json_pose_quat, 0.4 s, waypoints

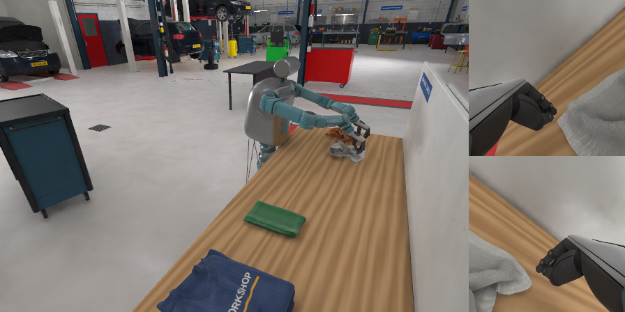R 653 -126 875, 9 -3 -100, 96 -26 9, 0, tips 14 49 119, 24 43 123, 2 50 125. L 663 105 873, 10 0 -100, -99 -6 -10, 0, tips 13 -45 121, 23 -49 125, 3 -51 125. Base. Camera 677 -1807 1623, -43 78 -45, 88 47 -3
{"right": {"position": [0.653, -0.126, 0.875], "rotation": [0.039, 0.794, 0.606, 0.027], "gripper": 0.000, "thumb": [0.014, 0.049, 0.119], "index": [0.024, 0.043, 0.123], "middle": [0.002, 0.050, 0.125]}, "left": {"position": [0.663, 0.105, 0.873], "rotation": [0.035, -0.727, 0.685, -0.035], "gripper": 0.000, "thumb": [0.013, -0.045, 0.121], "index": [0.023, -0.049, 0.125], "middle": [0.003, -0.051, 0.125]}, "base": [0.000, 0.000, 0.000]}

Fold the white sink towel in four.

{"right": {"position": [0.651, -0.121, 0.867], "rotation": [0.032, 0.830, 0.556, 0.024], "gripper": 0.037, "thumb": [0.012, 0.016, 0.123], "index": [0.025, 0.075, 0.128], "middle": [0.002, 0.071, 0.127]}, "left": {"position": [0.662, 0.105, 0.866], "rotation": [0.031, -0.733, 0.679, -0.027], "gripper": 0.039, "thumb": [0.013, -0.017, 0.123], "index": [0.024, -0.075, 0.127], "middle": [0.003, -0.072, 0.126]}}
